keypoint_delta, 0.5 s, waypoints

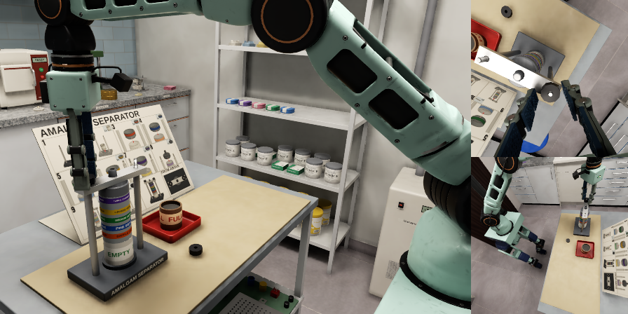R -262 251 598, 0 100 1, 15 1 -99, 45. Base. Camera 502, 1 33 94, 100 -4 0

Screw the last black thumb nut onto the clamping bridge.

R524474499486500502509501498 B500500500
